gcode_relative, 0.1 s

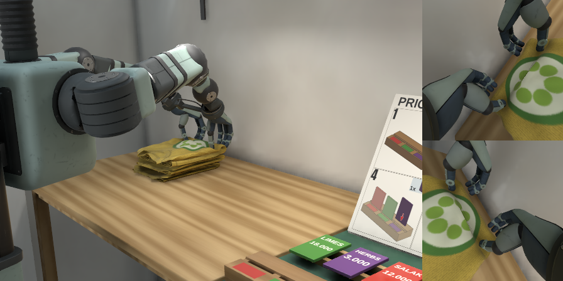R 680 27 67, -3 12 -99, 99 10 -2, 31, tips 13 18 104, 18 62 105, 4 61 105, -10 58 102. L 710 139 68, -7 -9 -99, -87 50 1, 31, tips 12 -18 104, 17 -61 105, 4 -61 104, -11 -57 102. Base. Camera -589 -969 465, 76 61 -23, 61 -79 -5

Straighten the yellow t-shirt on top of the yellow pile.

T1 G91 G1 X1.7 Y0.9 Z-0.6 A0.0 B-0.6 C-0.1 S28.7
T2 G91 G1 X1.1 Y-0.6 Z-0.1 A-0.1 B-1.0 C0.1 S29.4
T2 M100 (thumb) -0.2 -2.0 0.8
